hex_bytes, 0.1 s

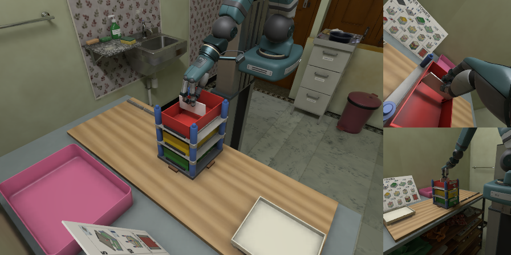R 8 389 620, -14 98 -11, -69 -17 -71, 0, tips 15 40 124, 25 51 126, 6 53 125. Base. Camera 1486, 1 63 78, 100 -2 0

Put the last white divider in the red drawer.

7FD80180B800800800FFF800800800800800800800800800800800800
